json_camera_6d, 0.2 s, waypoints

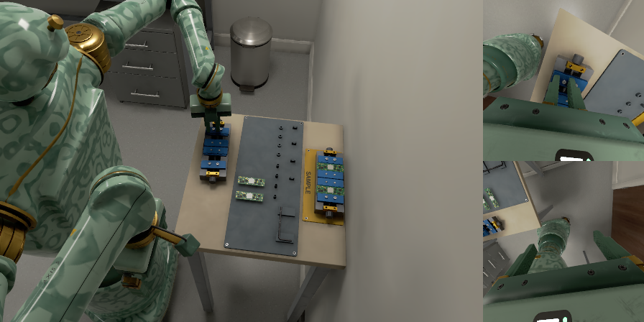R -155 166 666, -1 55 83, -13 83 -55, 110. L -85 -101 1149, 0 55 83, 100 -5 4, 17. Base. Camera 1804, 1 -55 -83
{"right": {"position": [-0.155, 0.166, 0.666], "rotation": [0.991, 0.116, -0.065, -0.132, 0.827, -0.547], "gripper": 0.110}, "left": {"position": [-0.085, -0.101, 1.149], "rotation": [-0.062, -0.832, 0.552, 0.998, -0.050, 0.036], "gripper": 0.017}, "base": [0.000, 0.000, 0.000]}

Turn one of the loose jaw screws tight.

{"right": {"position": [-0.155, 0.166, 0.666], "rotation": [0.991, 0.116, -0.065, -0.133, 0.827, -0.547], "gripper": 0.110}, "left": {"position": [-0.085, -0.102, 1.147], "rotation": [-0.122, -0.827, 0.549, 0.993, -0.101, 0.069], "gripper": 0.022}, "base": [0.000, 0.000, 0.000]}
